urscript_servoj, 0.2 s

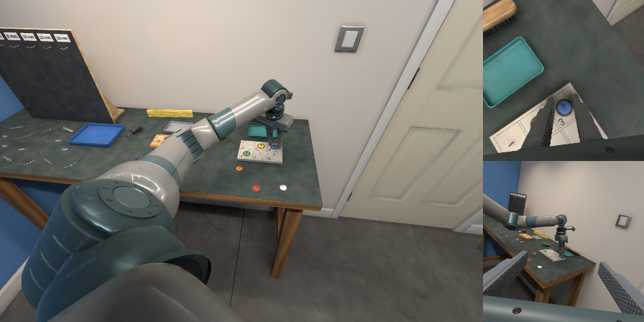R joints 33 27 -11 108 -74 71 -49, 590 -87 257, 11 99 -7, 99 -10 10, 128. L joints 45 49 -29 85 -129 96 29, 688 512 31, 25 7 -97, 27 -96 0, 31. Torso joints 682. Camera 110 64 593, 48 56 -68, 75 -66 0
servoj([0.5709, 0.4765, -0.1848, 1.8797, -1.2868, 1.2452, -0.8571]) # right
rq_move(0) # right
servoj([0.7883, 0.8502, -0.4995, 1.4785, -2.2587, 1.6684, 0.5028]) # left
rq_move(193) # left
set_torso([0.682])

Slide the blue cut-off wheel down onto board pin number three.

servoj([0.7880, 0.8501, -0.4995, 1.4776, -2.2586, 1.6679, 0.5024]) # left
rq_move(163) # left
